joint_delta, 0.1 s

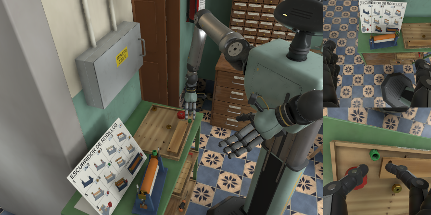R joints 46 107 -129 104 -2 9 27, 79 -558 89, 13 18 -97, 59 77 22, 28, tips 0 -24 145, 23 102 129, 0 22 147, -23 102 129. L joints 103 62 -54 141 -71 17 -143, 415 88 621, 40 -62 -68, -85 -53 -2, 126, tips 0 76 145, 23 -74 147, 0 -74 147, -23 -74 147. Torso joints 939. Base. Camera 890 467 1195, -39 -67 -63, -85 53 -3

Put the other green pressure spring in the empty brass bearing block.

R477489511496514500508499t500500500m500500500 L499499499500500498500500 T501 B500500500
